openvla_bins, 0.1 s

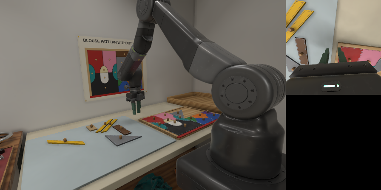R -38 102 886, 5 98 18, 67 -17 72, 28. Base. Camera 1128, -4 -98 -18

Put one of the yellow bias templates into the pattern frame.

107 130 121 127 116 127 64 128 128 128
